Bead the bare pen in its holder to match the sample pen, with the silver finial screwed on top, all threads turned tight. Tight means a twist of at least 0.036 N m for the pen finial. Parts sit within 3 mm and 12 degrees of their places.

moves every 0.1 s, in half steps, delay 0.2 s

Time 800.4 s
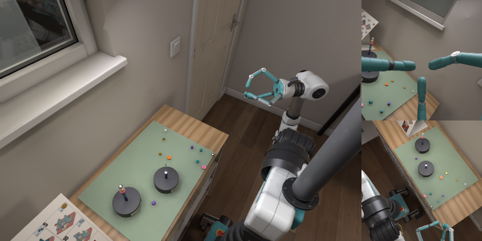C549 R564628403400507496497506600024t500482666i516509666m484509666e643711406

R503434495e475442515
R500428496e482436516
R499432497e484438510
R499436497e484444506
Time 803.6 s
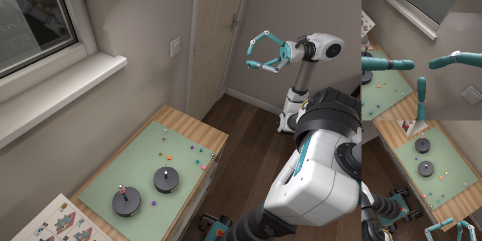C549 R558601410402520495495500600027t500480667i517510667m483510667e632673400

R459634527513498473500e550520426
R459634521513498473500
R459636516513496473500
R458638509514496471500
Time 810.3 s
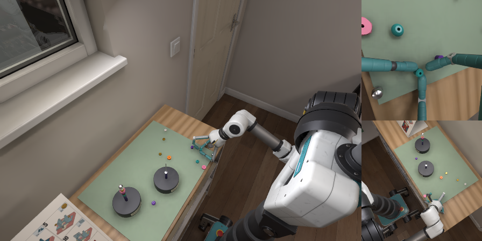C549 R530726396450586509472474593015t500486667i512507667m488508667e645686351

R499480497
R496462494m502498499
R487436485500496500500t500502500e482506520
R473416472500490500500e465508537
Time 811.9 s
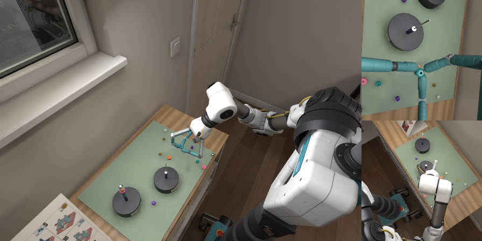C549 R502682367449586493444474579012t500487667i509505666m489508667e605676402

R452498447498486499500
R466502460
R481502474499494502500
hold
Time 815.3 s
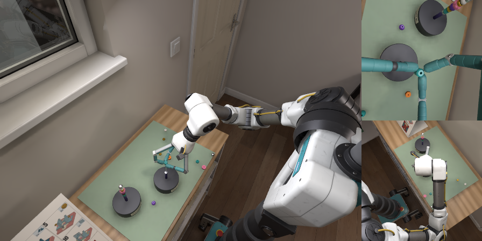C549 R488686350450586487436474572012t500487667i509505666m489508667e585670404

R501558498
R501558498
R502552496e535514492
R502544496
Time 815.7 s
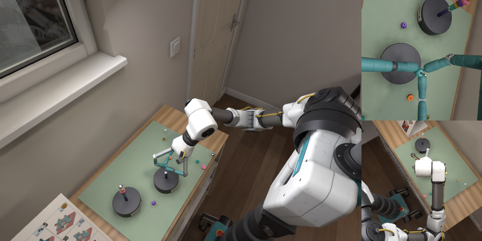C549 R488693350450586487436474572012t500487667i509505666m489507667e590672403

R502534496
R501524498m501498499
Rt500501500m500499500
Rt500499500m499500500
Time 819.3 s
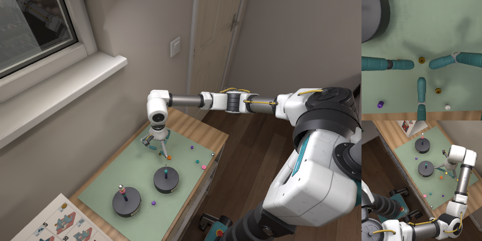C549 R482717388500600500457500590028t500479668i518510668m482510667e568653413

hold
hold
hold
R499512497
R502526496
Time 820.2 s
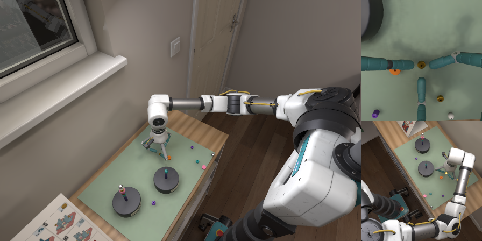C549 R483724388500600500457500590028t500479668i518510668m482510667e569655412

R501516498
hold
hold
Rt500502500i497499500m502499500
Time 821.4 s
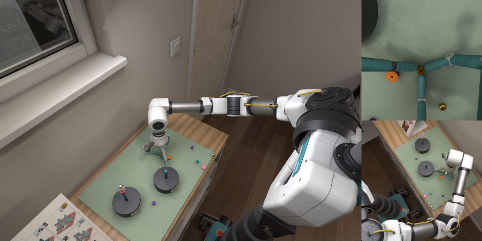C549 R483728388500600500457500590012t500486667i510505668m489507668e569656411

hold
hold
hold
R501484498
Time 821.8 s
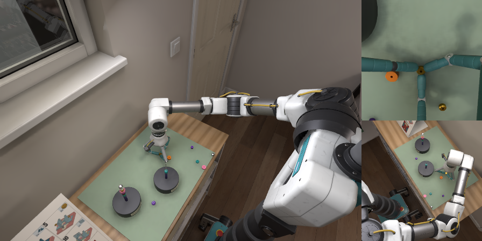C549 R483728388500600500457500590011t500487667i509505668m489506667e569656411

R502464496
R504436486500496500500
R508412473500492500500e492480512
R512392455500484500500e485474513
R515380441500480500500t500502499e474452523
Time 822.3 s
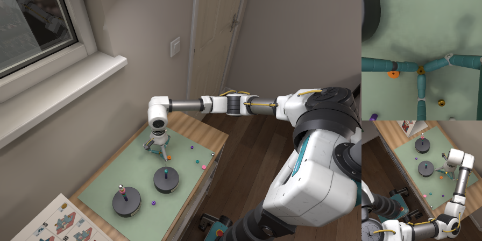C549 R483725388500600500457500590011t500487667i509505668m489506667e569655412

R517376431500476500500e463422536
R519374427501476498500e456396543
R522376424501476498500e452382542
R523380422501476498500e451376534
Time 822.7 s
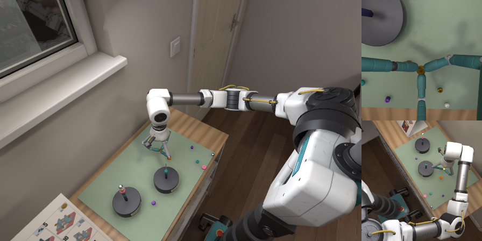C549 R484707380499600500448500586011t500487667i509505668m489506667e565648415

R526394417499476497500e453384525
R525412414499478497500e453408507
R525440414499482497500e460442495
R522466420498484499500e466462488
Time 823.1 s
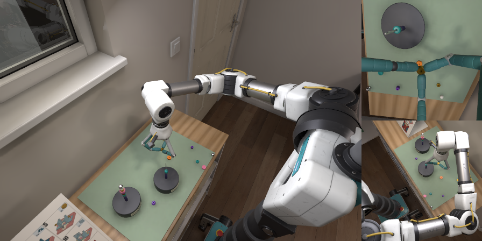C549 R488688368499600501437499578011t500487667i509505668m489506667e557630421

R520486434498488499500e476472491
R514498451498492499500e485480495
hold
R505502485
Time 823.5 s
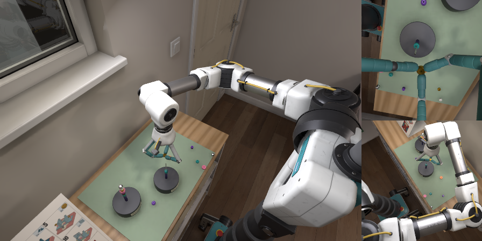C549 R491681356500600501430499572011t500487667i509505668m489506667e551621420

hold
hold
hold
hold
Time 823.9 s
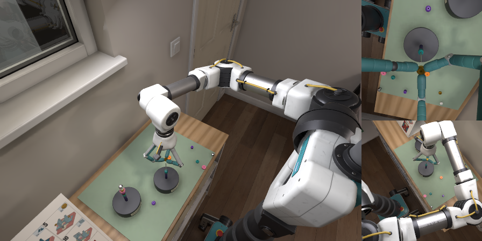C549 R492682352500600500429500571011t500487667i509505668m489506667e550620419

R498502495
R498506490
R498510490
R500512491
R501512494
R502512496
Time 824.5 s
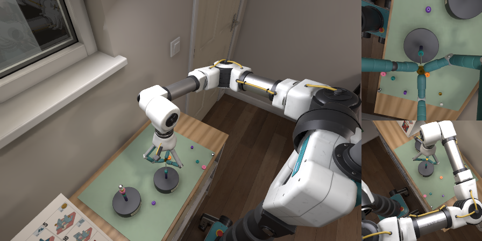C549 R492682352500600500429500571011t500487667i509505668m489506667e549620418

R502512496
R501514498
R499514497
R499514497m504500499
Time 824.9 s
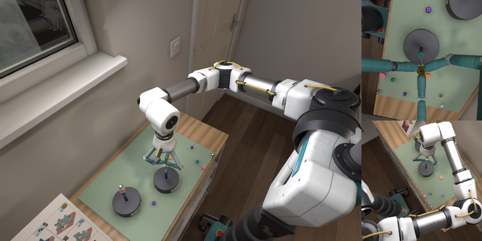C549 R492685351500600500429500571011t500487667i509505668m489506667e549621418

R502512496
R502512496
R502508496
hold
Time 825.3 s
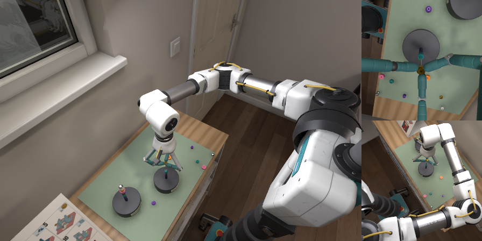C549 R492687351500600500429500571011t500487667i509505668m490507667e550622418

Rm502498499
hold
hold
R499512497
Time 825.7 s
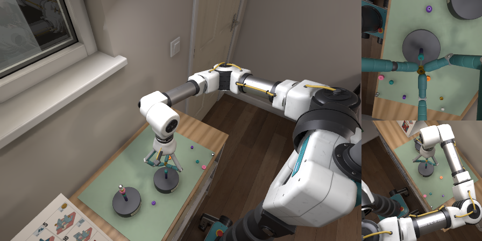C549 R492688351500600500429500571011t500487667i509505668m490507668e550623418

R499524497
R499540497
R502550496
R502552496
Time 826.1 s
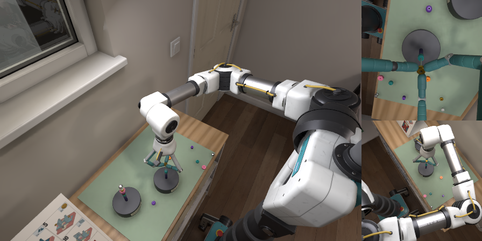C549 R492690351500600500429500571011t500487667i509505668m490507668e550624418

R502546496
R499534497
R502526496i498499499
Rt500501500i499500500m501499500
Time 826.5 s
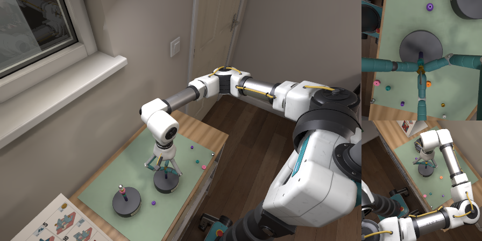C549 R492698351500600500429500571011t500487667i509505668m490507668e551627417

Rt500499500i501500500m499500500
Rt500498500i501501500m499501500
Rt500498500i502501500m498501500
Rt500497500i502501500m498502500
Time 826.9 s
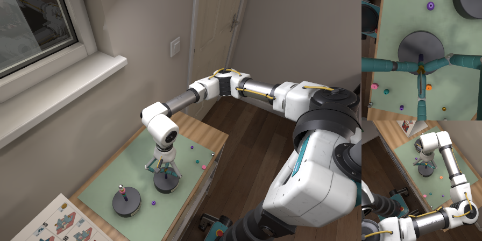C549 R492701351500600500429500571012t500487667i510505668m489507668e551629417

Ri504503500m497502500
hold
hold
hold
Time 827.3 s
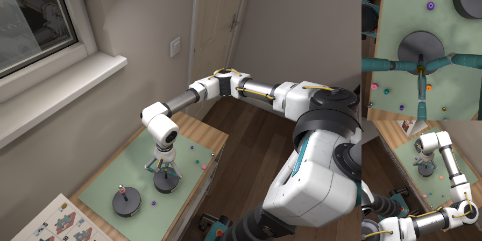C549 R492701351500600500429500571019t500483667i513507668m486509668e551629417

R499482497t500498500i502501499m498501499
R499462497t500495500i504502499m496502499
R499430497t500496500
R502410496m498501500
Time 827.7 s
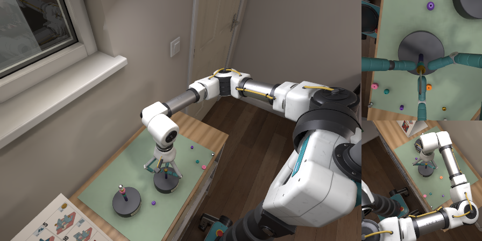C549 R492700351500600500429500571024t500481667i516509667m484510667e551629417

R501400494
R498404490502498501500
R491426476501492498500
R483452461501484498500
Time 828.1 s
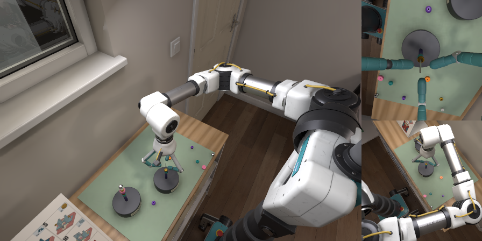C549 R492687351500600500429500571030t500478667i519511667m481511667e550623418

R472492441501474498500
R468526426500464500500
R467562420500458500500
R467586420500454500500
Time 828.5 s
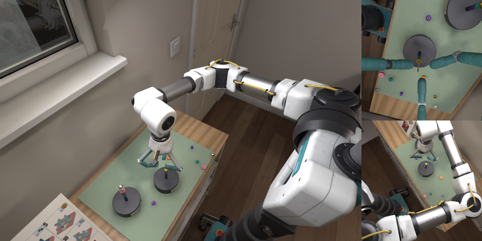C549 R489680345500600500423500564030t500478667i519511667m481511667e544618415

R470604431500450500500
R472612436499450502500
R477614445499450502500e483554450
R481612451499454502500e489554453
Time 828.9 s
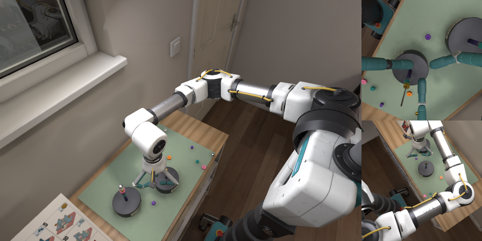C549 R483694334501600500409501542030t500478667i519511667m481511667e537623405

R486602463501464503500
R490588473501476503500
R494568484
R497550492
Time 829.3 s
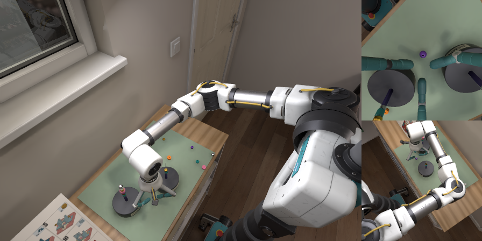C549 R480711327501600500402501520030t500478667i519511667m481511667e534631397

R500528496
hold
R502504496
hold
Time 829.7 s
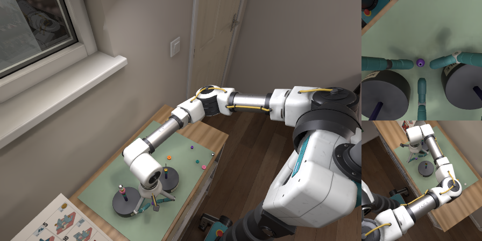C549 R480719326500600501401500517030t500478667i519511667m481511667e534635395

hold
hold
R502512501
R503524504498500499500
R503538504
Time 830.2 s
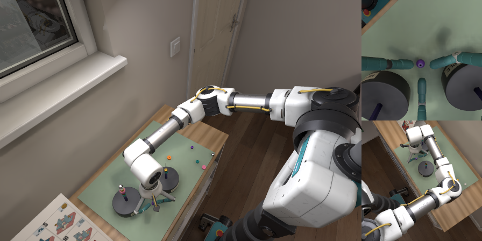C549 R480720326500600500401500517030t500478667i519511667m481511667e534635395

R501542503
R500536500
R501528498
hold
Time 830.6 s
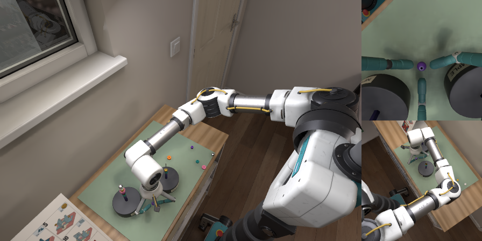C549 R480725326500600500401500517030t500478667i519511667m481511667e536637394

hold
hold
Rt500503500i498499500m502498500
Rt500505500i496498500m504497500
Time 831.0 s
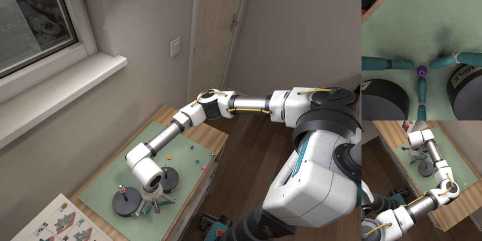C549 R480728326500600500401500517030t500478667i519511667m481511667e536639394

Rt500505500i496498500
Rt500505500i496498500m504498500
Rt500505500i496498500m504498500
Rt500505500i496497500m504498500
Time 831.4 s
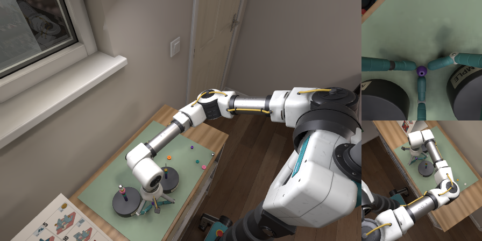C549 R480728326500600500401500517021t500483667i515509667m485508667e536639394

Rt500505500i496497500m504498500
Rt500501499i499499499m502499499
Rt500502498i497499498m503498498
hold
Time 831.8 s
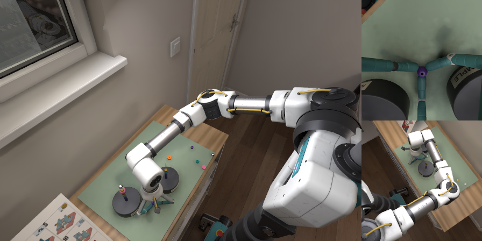C549 R480728326500600500401500517014t500488668i512507668m488507668e536639394

hold
hold
R502482496
R501464498
